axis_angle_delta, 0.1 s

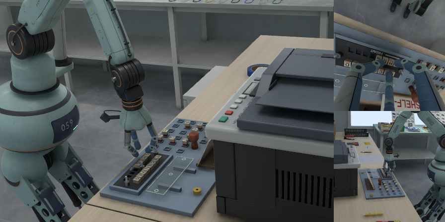R 403 -98 74, -2 9 -100, 18 98 8, 27, tips 0 -22 147, 19 11 147, -19 11 147. Base. Camera 1126 -1231 811, -44 80 -42, 89 44 -9

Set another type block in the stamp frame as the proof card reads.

position: -0.7 4.6 0.4; rotation: 0.15 0.10 -0.98 22.0; gripper: 2.7; thumb: 0.0 0.0 0.0; index: 0.0 0.0 0.0; middle: 0.0 0.0 0.0
base: 0.0 0.0 0.0
